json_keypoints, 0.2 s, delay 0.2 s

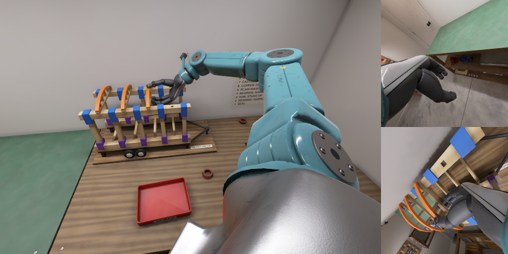R 522 -519 256, 75 66 -2, 1 -4 -100, 36, tips 15 19 125, 21 71 125, 4 70 125. L 469 380 242, 0 0 -100, -100 0 0, 50, tips 15 -14 124, 22 -80 125, 4 -79 126. Base. Head -60 39. Camera 92 -74 571, 39 -67 -63, -87 -50 0
{"right": {"points": [432.0, -598.5, 258.2, 521.5, -517.8, 284.1, 521.9, -519.9, 227.9], "thumb": [15.4, 19.3, 124.5], "index": [21.2, 70.5, 125.3], "middle": [4.2, 70.4, 125.3]}, "left": {"points": [469.5, 379.3, 362.4, 433.9, 379.8, 242.5, 504.3, 379.9, 242.3], "thumb": [15.4, -14.0, 124.2], "index": [21.6, -79.6, 125.0], "middle": [4.4, -79.2, 125.5]}, "base": [0.0, 0.0, 0.000], "head": [-1.052, 0.682]}

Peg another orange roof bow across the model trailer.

{"right": {"points": [430.9, -599.1, 259.2, 520.4, -518.2, 288.8, 520.7, -520.6, 224.6], "thumb": [15.5, 14.8, 124.7], "index": [21.6, 75.4, 125.5], "middle": [4.1, 75.0, 125.7]}, "left": {"points": [469.7, 379.1, 362.4, 434.1, 379.6, 242.5, 504.4, 379.7, 242.3], "thumb": [15.2, -13.4, 124.3], "index": [21.6, -79.7, 125.0], "middle": [4.4, -79.7, 125.1]}}
